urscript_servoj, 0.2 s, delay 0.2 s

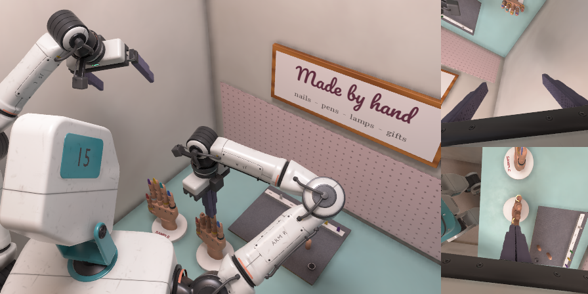R joints 125 52 -96 120 -60 98 16, 340 -202 1051, 0 0 -100, 81 -59 0, 1. L joints 151 2 -101 46 -60 97 -128, 496 15 1379, 56 -10 -82, -5 99 -15, 128. Torso joints 318. Base. Camera -338 -342 1930, 73 11 -68, 9 -99 -6
servoj([2.1876, 0.9036, -1.6824, 2.1016, -1.0484, 1.7035, 0.2725]) # right
rq_move(254) # right
servoj([2.6310, 0.0330, -1.7641, 0.8096, -1.0482, 1.6963, -2.2319]) # left
rq_move(0) # left
set_torso([0.318])
set_base([0.000, 0.000, 0.0000])

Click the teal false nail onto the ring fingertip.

servoj([2.1888, 0.9033, -1.6813, 2.1010, -1.0475, 1.7048, 0.2723]) # right
rq_move(230) # right
servoj([2.6318, 0.0337, -1.7641, 0.8115, -1.0483, 1.6959, -2.2306]) # left
set_base([0.000, 0.000, -0.0002])
